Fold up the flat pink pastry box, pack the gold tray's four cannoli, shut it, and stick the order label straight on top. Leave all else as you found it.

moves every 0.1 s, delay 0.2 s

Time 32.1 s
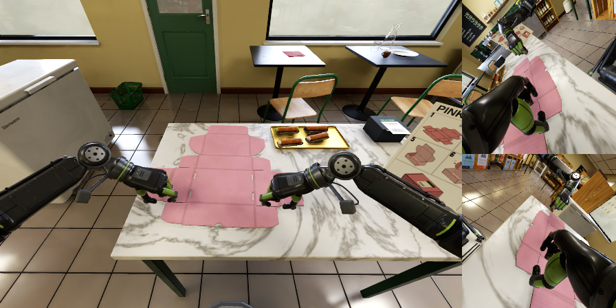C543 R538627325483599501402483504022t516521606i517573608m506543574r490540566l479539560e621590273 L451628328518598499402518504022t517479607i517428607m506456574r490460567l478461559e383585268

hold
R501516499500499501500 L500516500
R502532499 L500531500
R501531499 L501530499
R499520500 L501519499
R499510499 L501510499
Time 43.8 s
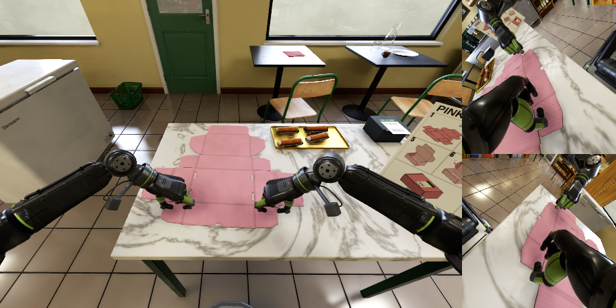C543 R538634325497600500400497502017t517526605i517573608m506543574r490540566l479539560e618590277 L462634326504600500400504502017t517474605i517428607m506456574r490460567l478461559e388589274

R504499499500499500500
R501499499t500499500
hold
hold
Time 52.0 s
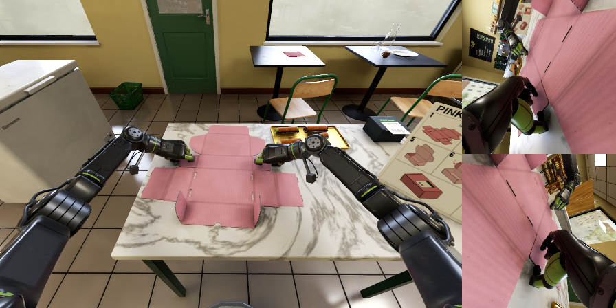C543 R540639380486588544401485498022t516521606i517573608m506543574r490540566l479539560e597597293 L454640384519588543402515513021t516478605i517428607m506456574r490460567l478461559e414592297

R489502499500501498500 L510502498500499502500
R489501499 L510500498
R490499499t501503501 L509498498t502497500
R491496498499499502500t501504500 L508496499500502498500
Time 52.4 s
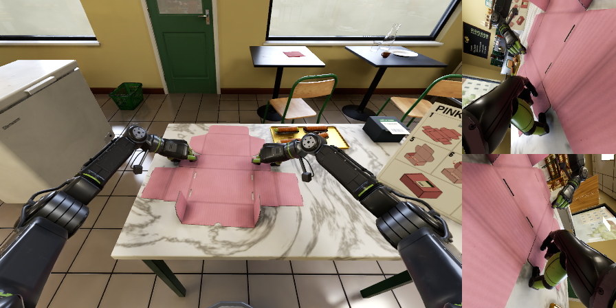C543 R538639381491589545401490500025t517518607i517573608m506543574r490540566l479539560e596596294 L456640384513589544401510510026t516483608i517428607m506456574r490460567l478461559e413592297

R491493498500498504500t501505499 L507493498500502497500t501495498
R492490498500497505500t501507498 L507489497499503495500t500493497
R492487496500497506500t500509497 L508486497499503493500t499492496
R491485496500496508500t499510496 L509485497500504492500t499491496
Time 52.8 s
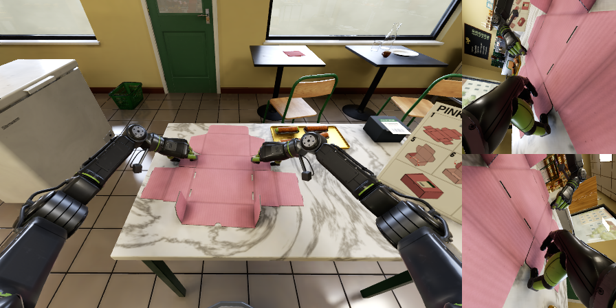C543 R537638380488589544401487499028t518515609i517573608m506543574r490540566l479539560e596596293 L456638383516589543401512511027t518484609i517428607m506456574r490460567l478461559e413592296

R491486496500496508500t499512495 L510487496500505492500t499490496
R491492497500497506500t500512495 L510492497t500490496
Rt501512495 L510498498499501497500t501490496
Rt503510497 L510501498499501498500t501491497
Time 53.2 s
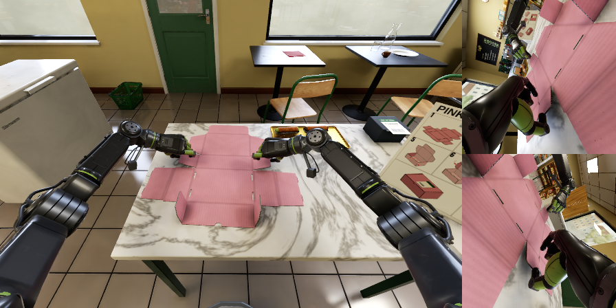C543 R537632380478587544403478495025t516519606i517573608m506543574r490540566l479539560e597596294 L457632383526587542404521516024t516481606i517428607m506456574r490460567l478461559e413591297

Rt503508498 L510502497
Lt502492498
Rt503507499
R488500497500499502500 L512501497500501498500t503493499
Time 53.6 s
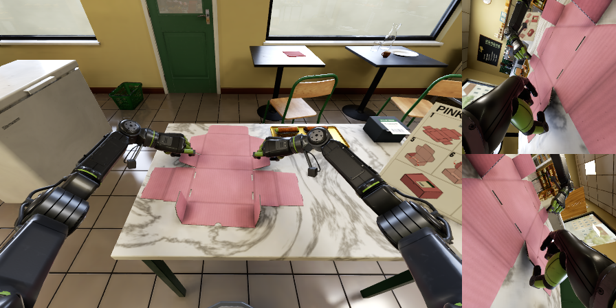C543 R537631381478587544403478494022t515521605i517573608m506543574r490540566l479539560e596596294 L457632384527587542404522516022t515479605i517428607m506456574r490460567l478461559e414591298

R484492497503498504500e498501501 L516493497502502496500
R479486497505497505500t504507499 L521487496504503494500
R476487497504497505500t504507500 L524487495503503494500t503493500
R474491497502497506500 L525492495502503494500
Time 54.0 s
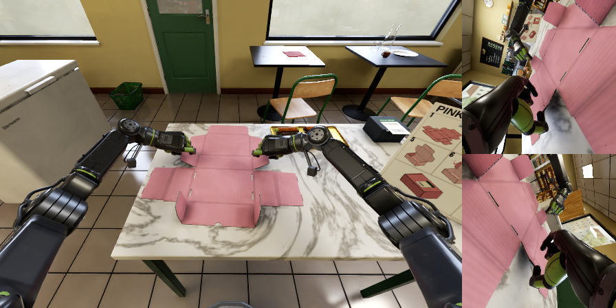C543 R535628381475585547403475492022t515521605i517573608m506543574r490540566l479539560e597595294 L459628384530585544405524518021t515478605i517428607m506456574r490460567l478461559e413591297

R473495497502496506500 L525495496502503494500t505496501
R474499497502496506500t505503502 L525499495501504494500t506499502
R474503497502496506500t506500503 L525502494501504493500t507501503
R476506497502496507500t506497504 L524505494502504492500t506504504e511508501
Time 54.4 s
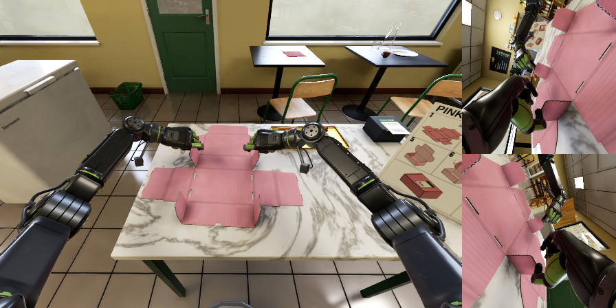C543 R523621381465579550407468485015t515528603i517573608m506543574r490540566l479539560e593596295 L470622383540579546408532524015t515471603i517428607m506456574r490460567l478461559e416593297

R477503498504495509500t503496502 L523503496503505491500t502504503
R479504497504494510500t501496502 L521505496503507490500t500504502
R480509498504493511500t499497501 L520509496503507489500t499504502
R482513499504493511500t498497501 L518513496502507489500t498503501
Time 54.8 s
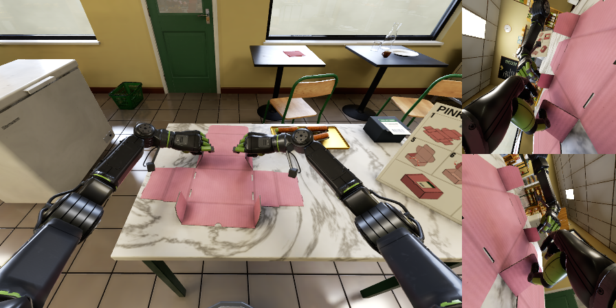C543 R513624380452572550413458477020t521523607i517573608m506543574r490540566l479539560e585601295 L481625381553572545415542533019t521476607i517428607m506456574r490460567l478461559e422596298

R485517499504493510500t497498500 L515517496502508490500t498502501
R490513499503495508500 L510513497502506492500t497502500
R500498499501499501500t498499499 L501498498500501499500
R510484499498503495500 L491483500498496505500t498500499
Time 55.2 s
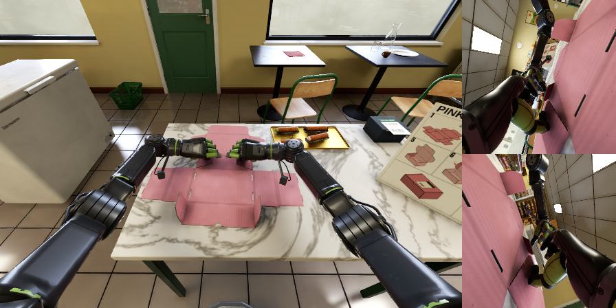C543 R506631379437561547423447466022t518521608i517573608m506543574r490540566l479539560e574604296 L487631380568561541427553542023t518480608i517428607m506456574r490460567l478461559e434596302

R516480498496505493500t499499499 L485480500498494508500t499500498
R518483497496506492500t499500499e526491499 L482483500498494508500
R520487499497505492500e524489499 L480487501497495508500t500499499
R522490500496505492500t500501500e520488500 L479490502497495508500
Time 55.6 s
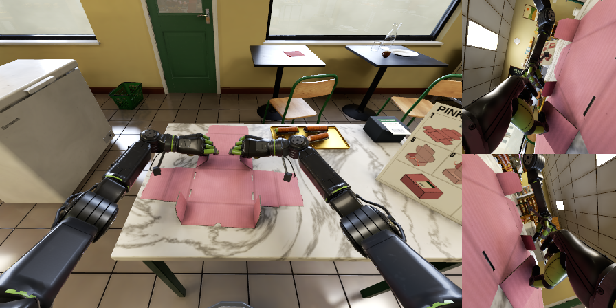C543 R511625379444568548417452472023t517520607i517573608m506543574r490540566l479539560e580603296 L483625380560567543420548537023t516480607i517428607m506456574r490460567l478461559e427597299

R522493499495505492500 L479492502496495508500
R522493498494505492500 L478492501495495509500
R522491496492505492500 L478490499493495510500
R522489493490505491500 L477489496491495511500e485481502
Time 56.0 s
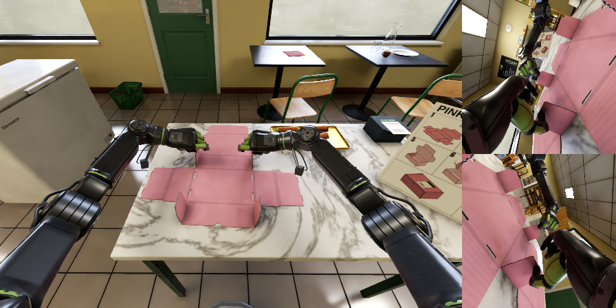C543 R522621379459578547409462483022t516521607i517573608m506543574r490540566l479539560e592597295 L471622381546578542411538526022t516479606i517428607m506456574r490460567l478461559e417593298

R524490487489504489500 L475490490491495512500
R523492485490504490500 L475491488492495510500
R514495490 L485495491496497506500
hold
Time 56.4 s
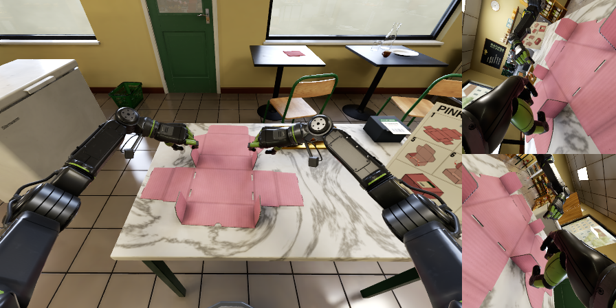C543 R532618375473588538404473494022t516521607i517573608m506543574r490540566l479539560e598591295 L461618378531588535405527516022t516479606i517428607m506456574r490460567l478461559e411587297

hold
hold
R500499499500500499500
hold
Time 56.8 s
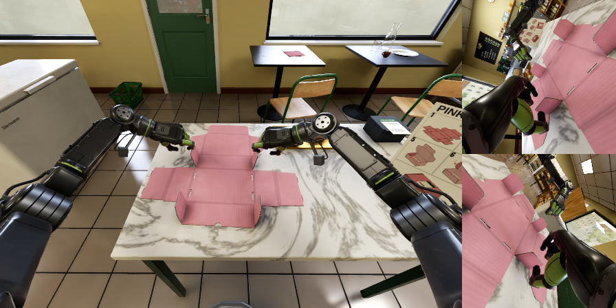C543 R534617374475590536403475496022t516521607i517573608m506543574r490540566l479539560e601589294 L459618377527590533404524514022t516479606i517428607m506456574r490460567l478461559e408586296

R500498498500500500500 L500497498
hold
R500499499
hold
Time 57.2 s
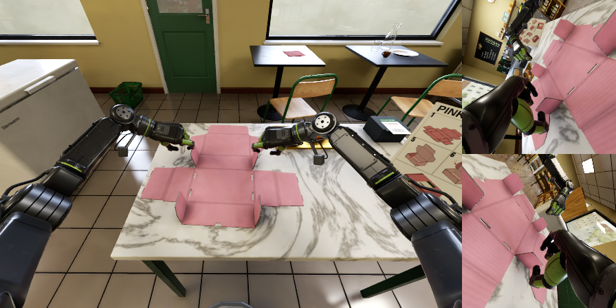C543 R534617374476590535403476496022t516521607i517573608m506543574r490540566l479539560e601589294 L459618377527590533404524514022t516479606i517428607m506456574r490460567l478461559e408586296

hold
R517504489498500498500 L482504490497499502500
R535509479495501496500 L463509482495499504500
R541511474494502496500e527496479 L456511479494499505500
R539512474494501496500 L459513478494499505500
R534518474493500497500 L464519477494499504500
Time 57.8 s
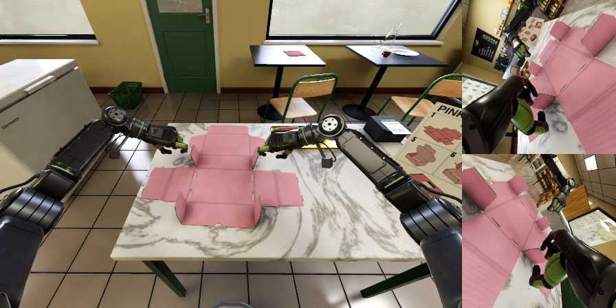C543 R544620368480593531402479498022t516521607i517573608m506543574r490540566l479539560e609589287 L448620372523593529403521512022t516479606i517428607m506456574r490460567l478461559e401586291

R528524474493500499500 L469524477493499502500
R522528475493500499500 L475528478494499501500
R516529478494500500500 L482529480495500501500
R508526486 L490525487496500500500e498505495
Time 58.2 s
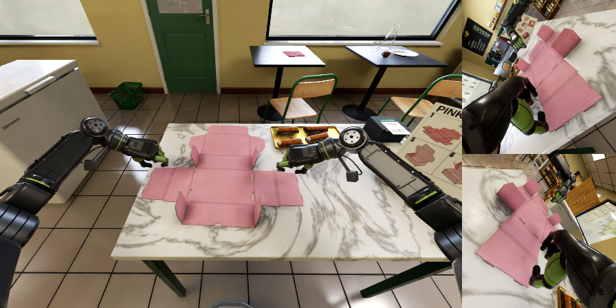C543 R558630357483596522402483501022t516521607i517573608m506543574r490540566l479539560e617590279 L433630362519596520402517508022t516479606i517428607m506456574r490460567l478461559e395588283

R503519494499500500500 L498519494498500500500
R500510498 L501510498
hold
hold
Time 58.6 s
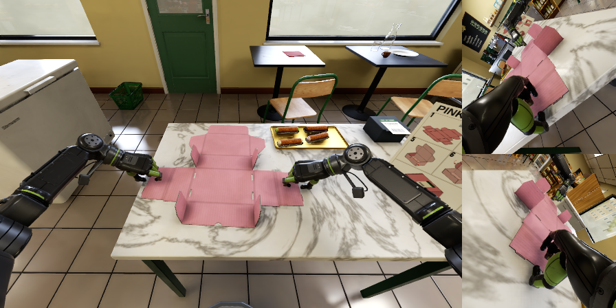C543 R562639352483597518402483502022t516521606i517573608m506543574r490540566l479539560e617593276 L429640357518597516402517507022t516479606i517428607m506456574r490460567l478461559e395590282

Lt501501501
R499502499t501499501
R496502499500500499500 L504501499500500501500
R493502499500500498500 L508501499500500503500
R491502500500501497500 L509501499500499503500
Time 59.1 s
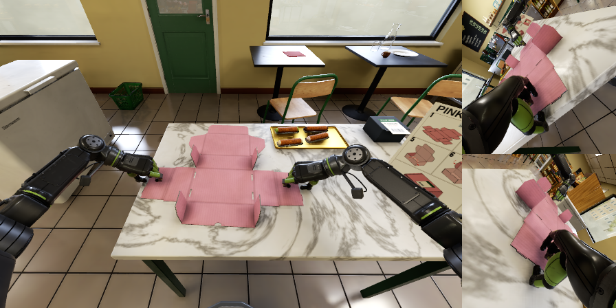C543 R561640352484597518401483502022t516521606i517573608m506543574r490540566l479539560e617593276 L429640357518597516402517507022t516479606i517428607m506456574r490460567l478461559e395590282

R491501500500501497500 L509501498501499503500t501500501
R491500499499500498500 L508499498500500502500
R492498499499500499500 L507498499500500501500
R493496499500500499500t500503499 L506495499500500501500t501497499
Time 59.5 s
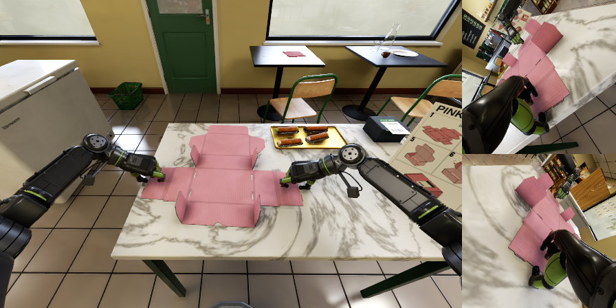C543 R560640353489598518401489503025t517519607i517573608m506543574r490540566l479539560e617592278 L431640357512598517401511506025t516482607i517428607m506456574r490460567l478461559e394589282

R494493498 L506493498t501496498
R494490499t499505498 L506490498500501499500t500495497
R494488499500499502500t499506497 L506488498500501498500t499493497
R494488499500499505500t499508497e500496502 L507488499500501496500t499493497
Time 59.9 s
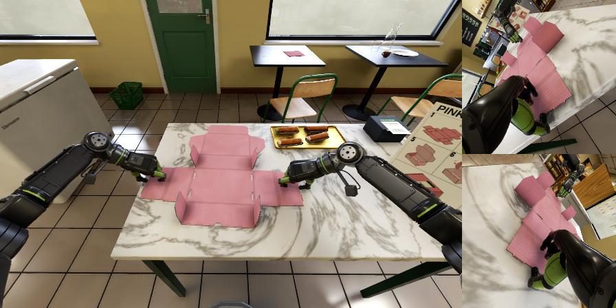C543 R559638352491598518400491504026t518517608i517573608m506543574r490540566l479539560e617591277 L432638357510598517401509506026t518483608i517428607m506456574r490460567l478461559e393588281

R494489499501499506500t499509496 L508489499500502494500t499492496
R494493499t499509496 L507493499t499491496
R494497499500499502500t499509496 L507497499500501498500
Rt500509496 Lt499492497
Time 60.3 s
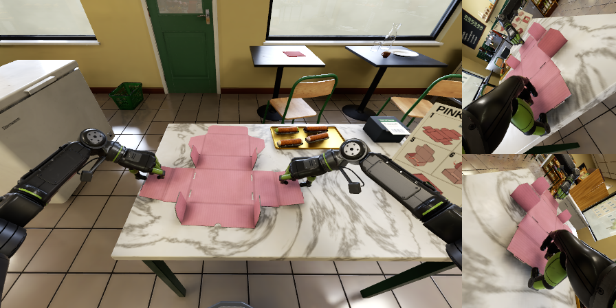C543 R559634352486597518401486503026t517518607i517573608m506543574r490540566l479539560e618590277 L432635357515597517401514507025t518482607i517428607m506456574r490460567l478461559e393588281

Lt499492497
Rt500508497
Rt500508497 Lt499492497
Lt499492497
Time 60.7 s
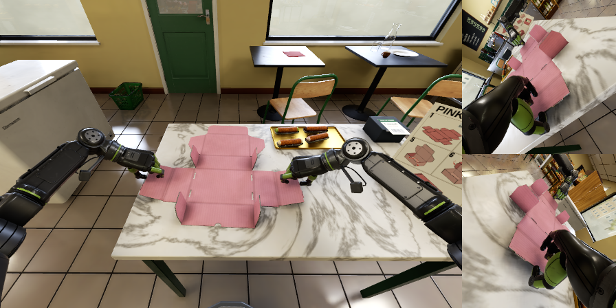C543 R559634352486597518401485503023t517520606i517573608m506543574r490540566l479539560e618590278 L432634357516597517401515507023t517480606i517428607m506456574r490460567l478461559e393588281

R489495499 L511496499500501498500
R483487499501498503500t499508498 L516487497501501497500t499492498
R478483499502498504500 L521483496501501497500
R474484499 L525485497501501497500
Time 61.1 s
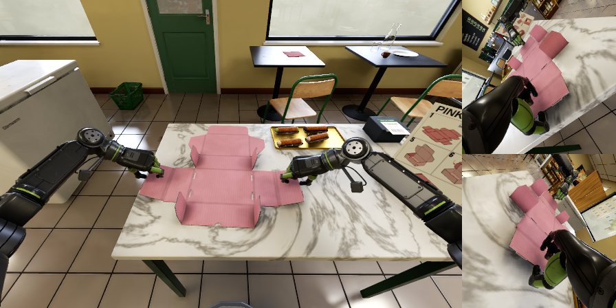C543 R558632353486597519401485503022t517521605i517573608m506543574r490540566l479539560e618589278 L432632357516597517401515506022t517479605i517428607m506456574r490460567l478461559e392587281

R472489500501498503500 L527489498500502497500
R471494500t500506500 L527494498500502497500t502494500
Rt501504501 L517501499500501499500
R500510500499501498500t502500503 L500510500499499502500t503499502
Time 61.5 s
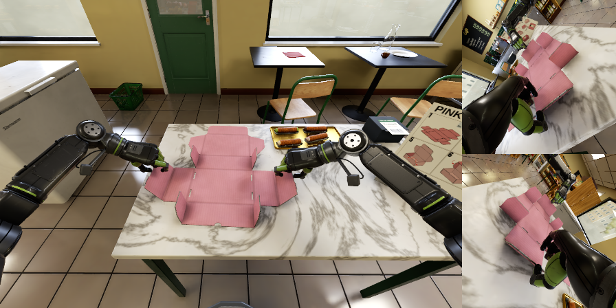C543 R550623353481596521402481500018t515526603i517573608m506543574r490540566l479539560e616589282 L441624357520596519402519508018t514475603i517428607m506456574r490460567l478461559e393587283

R514517499499501496500t502497504 L488516500499499504500t503502503
R517520498498501495500t502494505 L484519500499499504500t502505505
R517519498t502493506 L484517500499500503500t503505506
R517513498498500499500t502494507 L483512500498500502500t503506506
